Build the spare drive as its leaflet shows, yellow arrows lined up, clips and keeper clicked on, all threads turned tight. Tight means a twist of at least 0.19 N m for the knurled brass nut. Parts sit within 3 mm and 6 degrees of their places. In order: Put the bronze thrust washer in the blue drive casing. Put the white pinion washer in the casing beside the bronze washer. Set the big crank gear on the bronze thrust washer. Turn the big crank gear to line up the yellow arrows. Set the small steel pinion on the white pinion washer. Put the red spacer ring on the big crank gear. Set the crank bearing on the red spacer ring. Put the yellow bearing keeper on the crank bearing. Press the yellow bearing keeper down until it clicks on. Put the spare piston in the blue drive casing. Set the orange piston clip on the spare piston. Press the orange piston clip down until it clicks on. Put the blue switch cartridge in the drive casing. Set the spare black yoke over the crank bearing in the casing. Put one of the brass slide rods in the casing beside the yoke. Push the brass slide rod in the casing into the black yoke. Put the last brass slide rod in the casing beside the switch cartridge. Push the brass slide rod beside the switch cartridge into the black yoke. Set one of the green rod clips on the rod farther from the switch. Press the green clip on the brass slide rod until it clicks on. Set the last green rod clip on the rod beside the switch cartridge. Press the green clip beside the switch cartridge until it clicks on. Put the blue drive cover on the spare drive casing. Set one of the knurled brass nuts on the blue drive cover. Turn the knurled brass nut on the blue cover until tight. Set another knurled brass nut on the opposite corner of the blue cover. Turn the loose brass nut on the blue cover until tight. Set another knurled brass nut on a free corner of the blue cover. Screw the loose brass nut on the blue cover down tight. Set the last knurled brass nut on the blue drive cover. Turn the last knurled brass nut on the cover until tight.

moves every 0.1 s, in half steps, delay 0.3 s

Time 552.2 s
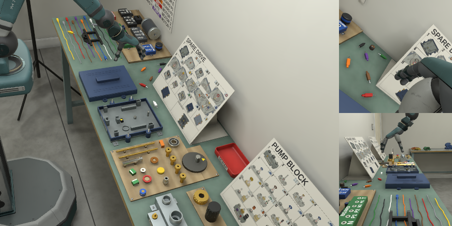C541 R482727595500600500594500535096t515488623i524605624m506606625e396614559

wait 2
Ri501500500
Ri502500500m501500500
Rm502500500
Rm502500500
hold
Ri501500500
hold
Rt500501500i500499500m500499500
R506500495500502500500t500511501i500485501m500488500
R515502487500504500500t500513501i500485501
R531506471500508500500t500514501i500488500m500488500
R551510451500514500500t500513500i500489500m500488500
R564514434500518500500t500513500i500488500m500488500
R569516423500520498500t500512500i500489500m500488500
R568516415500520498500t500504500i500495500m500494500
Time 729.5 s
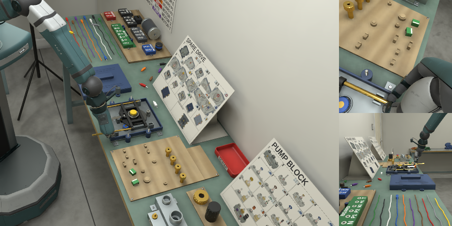C541 R473761510514588546528541413000t516537624i517554626m506545562e396646542

R504500502
hold
hold
Rt501507498i501493498
Rt500499500i500499500
Rt500498500i500502500
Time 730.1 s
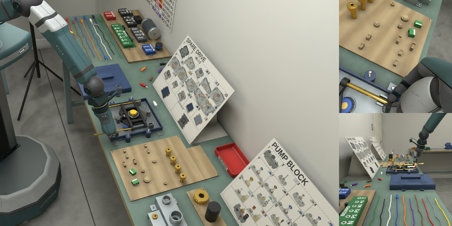C541 R474761510513588546529541414000t516537624i517554626m506545562e396647543

Rt500496500i500504500
Rt500495500i499507499m500500502
Rt500496500i499508499m500499507
Rt500499500m500499505
Ri500502500m500499507
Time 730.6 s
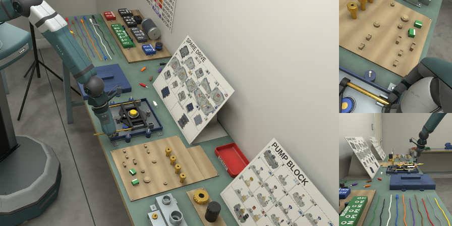C541 R475761510513588546529541414003t515533624i516558626m507545563e396647543

R500500500i500499501m500500505
Rm500500505
hold
hold
R500500500
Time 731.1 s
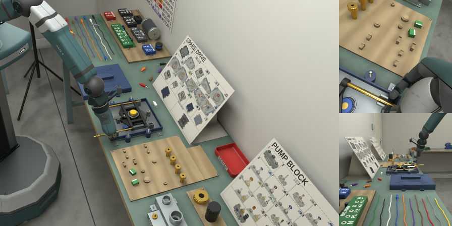C541 R475761511513588546529541414006t515532624i516563626m507543572e396647543

R500494500
R498482500
R483476496500502500500
R459476488500506500500
R432484480500510500500
R411490476500512500500
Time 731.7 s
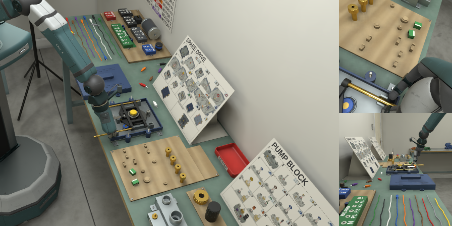C541 R474759511513588546529541414005t516532624i516562626m507544574e396646543

R411500476500514500500
R428508481500512500500
R459518488
R490524497500500502500
R513524505500496502500
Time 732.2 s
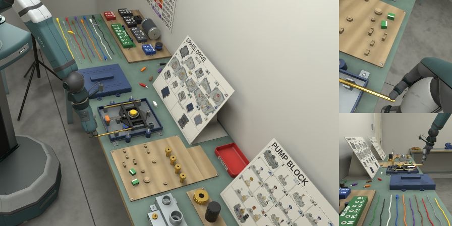C541 R454756505519588544519541411005t515532624i516562626m507544574e385635542

R527512511500494500500
R533502513500494500500
R534498515500494500500
R534500515500494500500
R534500515500494500500
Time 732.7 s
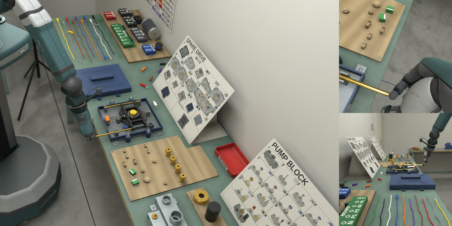C541 R456760506517588545521541411005t515532624i516562626m507544574e387638541

R529498513500496500500
R525498512500496500500
R519498510
R515498507500498500500
R509500505
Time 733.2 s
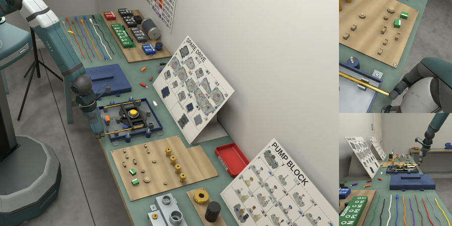C541 R465760510515588546526541413005t515532624i516562626m507544574e392641543

hold
hold
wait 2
R504498502
R506498503500498500500
R511500505
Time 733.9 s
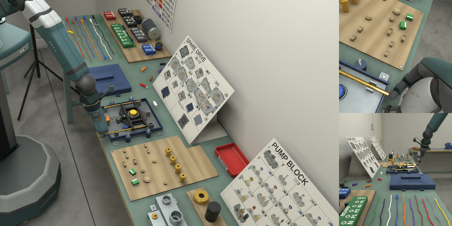C541 R467760511514588546527541413005t515532624i516562626m507544574e393642543

R513500505500498500500
R513500505500498500500
R513500507
R513500505500498500500
R508500503
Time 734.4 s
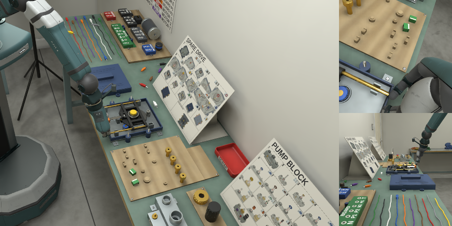C541 R469760512514588546528541413005t515532624i516562626m507544574e394642543

R504500502
hold
hold
R502500502
R504500502500498500500
R508500503
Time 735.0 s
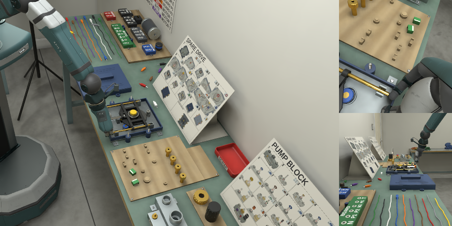C541 R471760513513588546529542414005t515532624i516562626m507544574e395644544

R511500505
R509500505
R506500503500498498500
hold
R502500500500500500500
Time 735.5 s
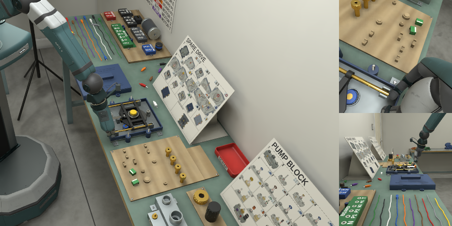C541 R473760514513588547529542414005t515532624i516562626m507544574e395644544

hold
hold
R496490498
R492480501i500500499
R494466521498496498500
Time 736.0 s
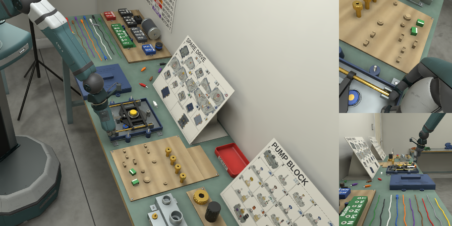C541 R473760514513588547530541414005t515532624i516562626m507544574e396645544

R498458546497490494500t499494500i499506500
R501464576495484492500t499493500i499508500
R502478598495478490500t500494500
R503488612495476490500i500503500
R503492616495476488500
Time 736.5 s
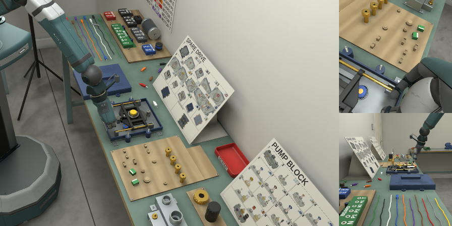C541 R473753520513588545535539415010t515529624i515564625m507544574e393639548

R503496616495474488500
R503498616495474488500
R505498618495474488500
R505498618497474488500
R503496618497474486500
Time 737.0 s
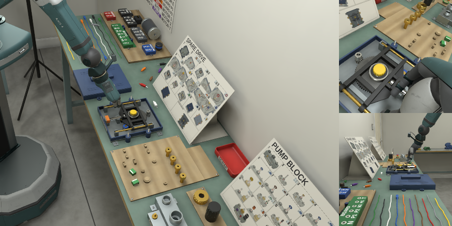C541 R473750548512589543556530423016t515525624i515569625m507544574e390631560

R503496618497474486500
R503498618497474486500
R503498618499474488500
R501498616499474488500
R501498616499474486500
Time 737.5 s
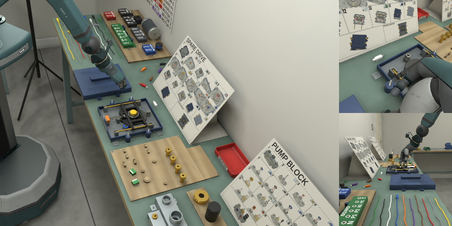C541 R474749580512590543578518440016t515525624i515569625m507544574e390629575

R501498618499474486500
R503498618501474486500
R503496618501474486500
R501498616501476486500
R500498608501478488500
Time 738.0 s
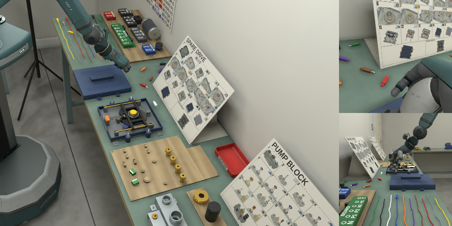C541 R475749610512589544591507460016t515525624i515569625m507544574e390630587

R502498598501480488500
R499498572501486492500
R499498548501492494500
R498498524502496498500
hold
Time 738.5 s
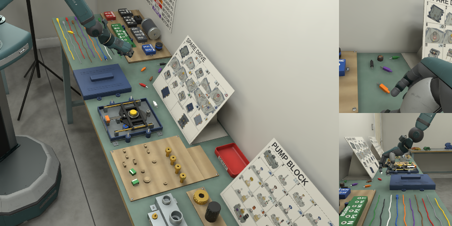C541 R476748635513588546597497478016t515525624i515569625m507544574e391633597

hold
hold
hold
B500500494
B500500483
B499500469
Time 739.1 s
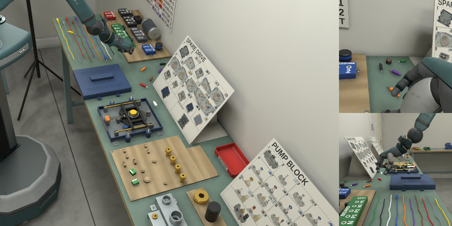C541 R476748638513587547598497479016t515525624i515569625m507544574e391634598

R502500496 B499500457
B500500445
B500500437
R502500498 B499500430
B499500425
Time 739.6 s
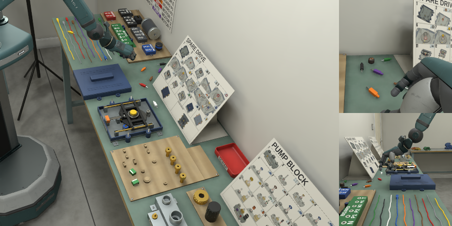C541 R480748622518587545595497470016t515525624i515569625m507544574e392634593

R498498498 B499500420
R500500496 B499500420
B499500421
B499500425
B499500429
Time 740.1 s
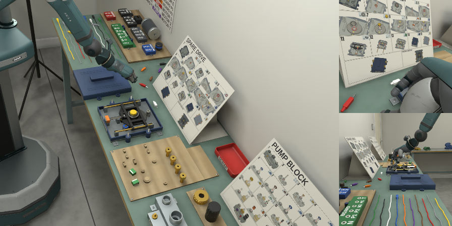C541 R485748573530587538582497443016t515525624i515569625m507544574e391634569

R500500500 B499500437
B499500446
R500500502 B499500458
B499500469
B499500482
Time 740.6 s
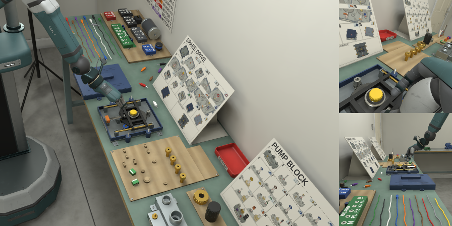C541 R478748534538587530566497425016t515525624i515569625m507544574e386634553

R500500500 B501499491
R500500502 B511499488
R500500500 B525499476
R499502492 B539499467
B550498458
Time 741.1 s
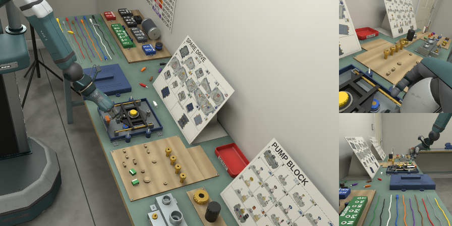C541 R474748523541587527561497421016t515525624i515569625m507544574e384634548

B558498448
R500500498 B562498444
R500500496 B561498444
B555498446
B546499454
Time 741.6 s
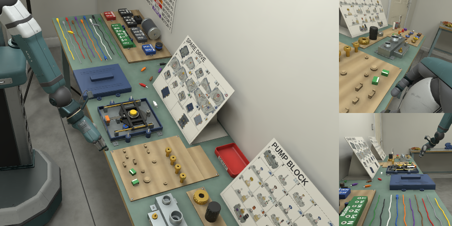C541 R468748474545587520546497411016t515525624i515569625m507544574e384634519

B534500467
B520500481
R500498504
R501498506
hold
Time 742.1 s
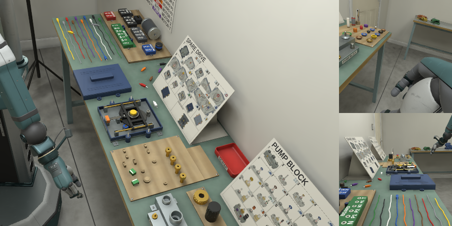C541 R455748427547587512531497405016t515525624i515569625m507544574e379634483

hold
hold
hold
hold
hold
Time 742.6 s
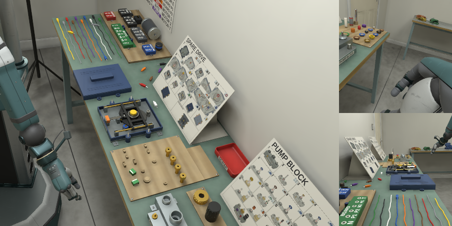C541 R455748427547587512530497405016t515525624i515569625m507544574e378634481

R509500505500498500500
R521500514500496500500
R541500526500492500500
R558500537500488500500
R573500547500486500500
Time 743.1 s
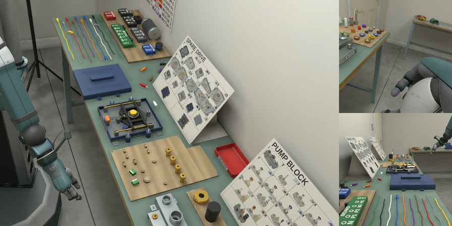C541 R456748428547587513531497405016t515525624i515569625m507544574e379634481

R583498552500484500500
R588498556500484500500
R588498556500484498500
R588500556500484498500
R586500554500486500500
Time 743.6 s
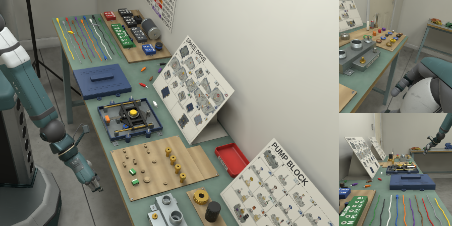C541 R473748438545587518542497409016t515525624i515569625m507544574e385637484

R579498551500486500500
R569498546500488498500
R549498533500492498500
R530498521500496498500
R515500511
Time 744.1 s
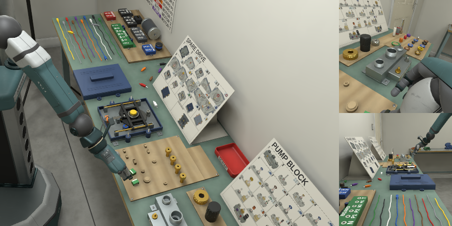C541 R496748453542587524555497416016t515525624i515569625m507544574e396646490

hold
R500498500500500500500
hold
hold
R500510500
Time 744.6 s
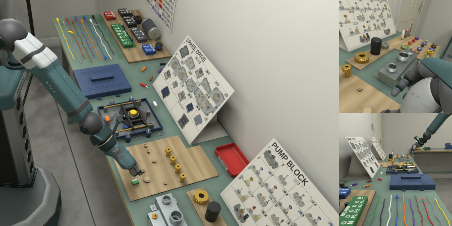C541 R500748455542587525556496417016t515525624i515569625m507544574e398648491

R500520500
R500536500
R498546500
R498550500
R498550500
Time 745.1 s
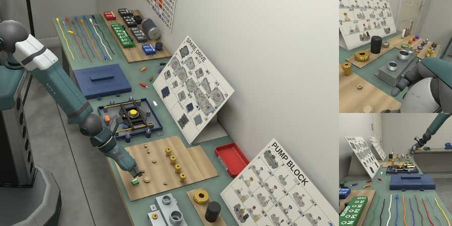C541 R500751455542587525556497417016t515525624i515569625m507544574e398649491

R500542498
R500536498
R498530500
R498522500
R498512500
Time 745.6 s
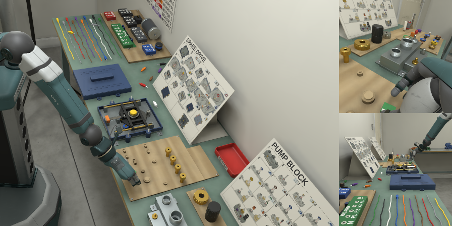C541 R500764455542587525556497417016t515525624i515569625m507544574e403658489

hold
hold
R500500500t500506500i501491500
hold
Ri500495500
Rt500504500i500497500
